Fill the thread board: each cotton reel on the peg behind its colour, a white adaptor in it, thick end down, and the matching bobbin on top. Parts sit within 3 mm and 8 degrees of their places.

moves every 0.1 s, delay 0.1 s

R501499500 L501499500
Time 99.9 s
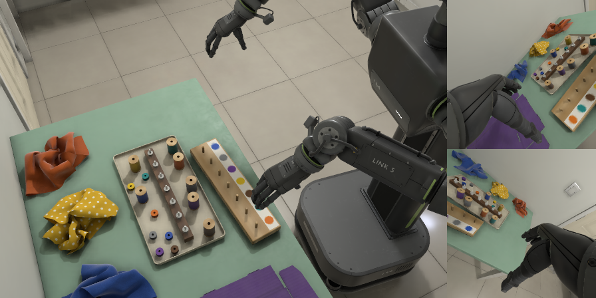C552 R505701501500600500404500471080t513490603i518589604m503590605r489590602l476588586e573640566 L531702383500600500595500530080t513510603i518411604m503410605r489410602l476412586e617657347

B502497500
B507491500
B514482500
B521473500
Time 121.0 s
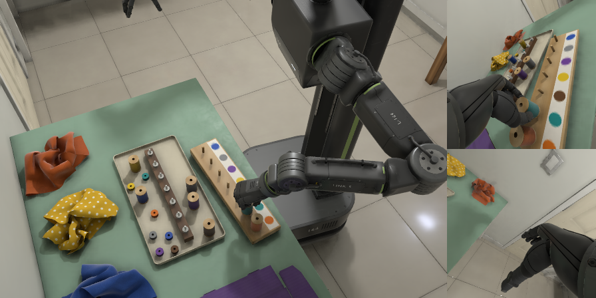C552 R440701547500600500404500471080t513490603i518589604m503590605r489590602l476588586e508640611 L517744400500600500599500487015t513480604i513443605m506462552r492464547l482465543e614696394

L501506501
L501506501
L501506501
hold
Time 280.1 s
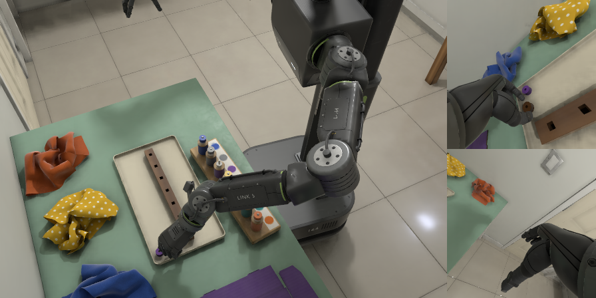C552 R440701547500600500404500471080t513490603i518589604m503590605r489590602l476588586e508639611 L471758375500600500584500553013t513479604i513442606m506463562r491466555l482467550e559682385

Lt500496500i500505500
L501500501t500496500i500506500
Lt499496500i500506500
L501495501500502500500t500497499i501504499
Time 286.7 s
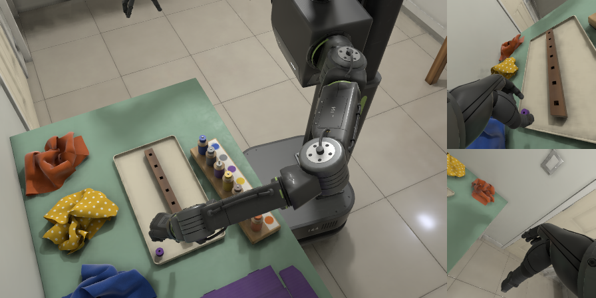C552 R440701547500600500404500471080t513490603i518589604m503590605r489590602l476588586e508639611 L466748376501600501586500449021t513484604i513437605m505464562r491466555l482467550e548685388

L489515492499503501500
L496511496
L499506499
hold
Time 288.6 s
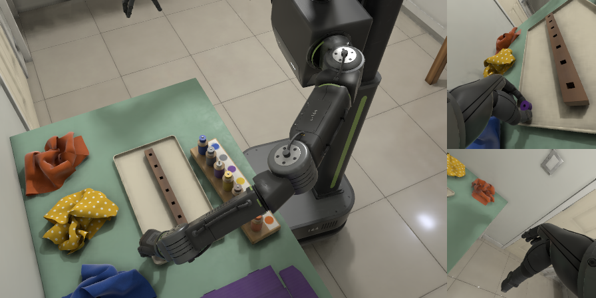C552 R440701547500600500404500471080t513490603i518589604m503590605r489590602l476588586e508639611 L461759374500600500584500446009t513477605i513447606m505464562r491466556l482467550e541692392

L508485510t501489497i502511496m500500497r500500497l500500498
L513481519t501484495i502514494
L520476529i502513495
Re498500499 L526474538t501485495i502514495m500500497r500500498l501500498e540475485
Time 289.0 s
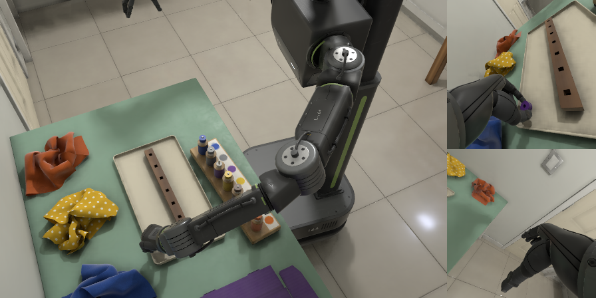C552 R440701547500600500404500471080t513490603i518589604m503590605r489590602l476588586e508639611 L464754377500600500584500446007t513476604i513449605m505463560r491466553l482467548e549687388

L530473545r500500498
L533473549m500500497r500500498l501500498
L534474551t502486496m500500497r500500498l500500498
L535474551
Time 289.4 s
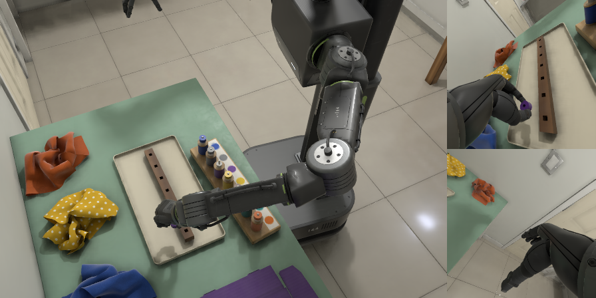C552 R440701547500600500404500471080t513490603i518589604m503590605r489590602l476588586e508639611 L473745392500600499584500446007t513475604i513449605m505463557r492466551l483467546e564679384

L535475552m500500498r500500498l500500498
L535476552m500500498r500499498
L536478553
L535480552
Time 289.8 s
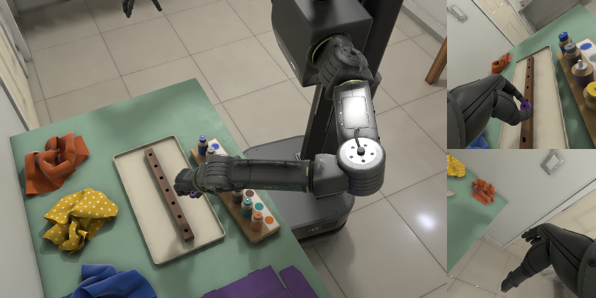C552 R440701547500600500404500471080t513490603i518589604m503590605r489590602l476588586e508639611 L486736412500600499584500446007t513476604i513449605m505463554r492466549l482467544e577678383

L533483548m500499499r500499499l500499499
L529487543
L524493534
L518499526
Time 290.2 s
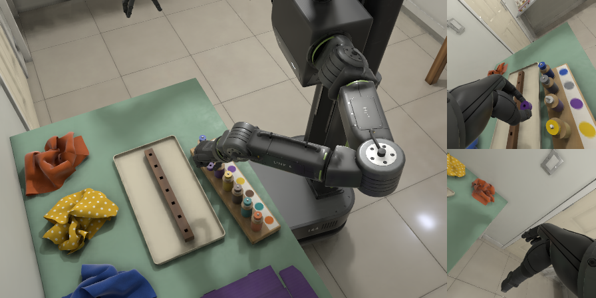C552 R440701547500600500404500471080t513490603i518589604m503590605r489590602l476588586e508639611 L496731426500600499584500446007t513476604i513449605m505462553r492465548l482466543e583679383

L511503516r500499499l500499499
L506505508
L502504503
hold
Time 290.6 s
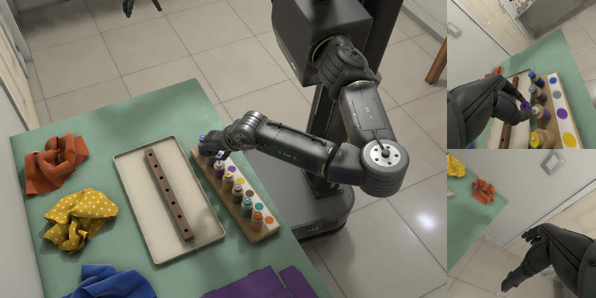C552 R440701547500600500404500471080t513490603i518589604m503590605r489590602l476588586e508639611 L499732431500600500584500446007t513476604i513449605m505462553r492464547l482465542e583680383

hold
hold
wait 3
L501501500
L501503500
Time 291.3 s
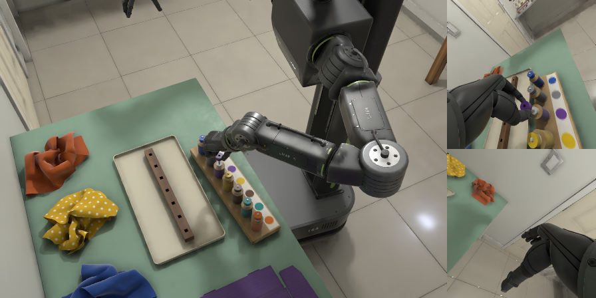C552 R440701547500600500404500471080t513490603i518589604m503590605r489590602l476588586e508639611 L499733431500600500584500446007t513476604i513449605m505462553r492464547l482465542e583680383

L501505500
L501507500
L501507500
L501507501e498497501
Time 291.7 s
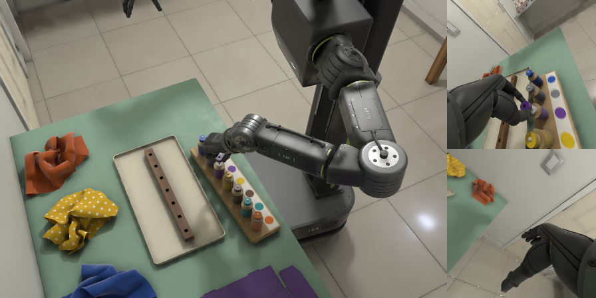C552 R440701547500600500404500471080t513490603i518589604m503590605r489590602l476588586e508639611 L499735431500600500584500446007t513476604i513449605m505462553r492464547l482465542e583680383

L501506501
L501506501
L501506500
L501507500
